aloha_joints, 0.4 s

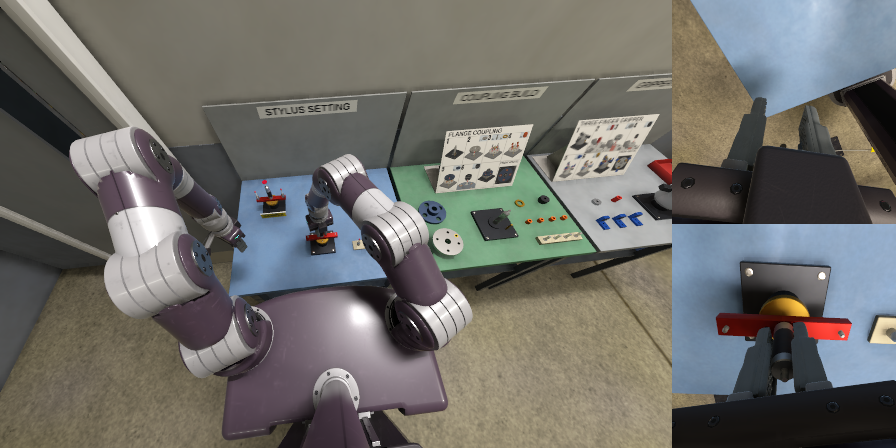R joints -27 59 23 74 -1 24 -167, 454 8 968, 0 -1 -100, 25 -97 1, 19. L joints 19 26 29 109 0 15 -54, 372 298 1081, 1 0 -100, -56 -83 0, 34. Torso joints 931. Base. Camera 10 -5 1790, 50 -5 -86, -11 -99 0
[0.335, 0.459, 0.513, 1.899, 0.003, 0.261, -0.936, 0.36, -0.467, 1.021, 0.409, 1.290, -0.015, 0.425, -2.916, 0.20, 0.931, 0.000, 0.000, 0.000]

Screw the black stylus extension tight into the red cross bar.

[0.334, 0.459, 0.513, 1.900, 0.002, 0.261, -0.935, 0.36, -0.464, 1.019, 0.412, 1.289, -0.009, 0.428, -2.618, 0.00, 0.931, 0.000, 0.000, 0.000]
